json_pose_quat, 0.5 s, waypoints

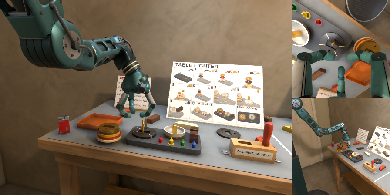R 469 -220 82, 0 0 -100, 28 96 0, 36, tips 0 -26 136, 23 13 136, -23 13 136. Base. Camera -139 -226 300, 97 -5 -24, -4 -100 4
{"arm": {"position": [0.469, -0.220, 0.082], "rotation": [0.002, 0.140, 0.990, 0.001], "gripper": 0.036, "thumb": [0.000, -0.026, 0.136], "index": [0.023, 0.013, 0.136], "middle": [-0.023, 0.013, 0.136]}, "base": [0.000, 0.000, 0.000]}

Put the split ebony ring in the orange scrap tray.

{"arm": {"position": [0.469, -0.220, 0.018], "rotation": [0.002, 0.148, 0.989, 0.001], "thumb": [0.000, -0.025, 0.136]}}
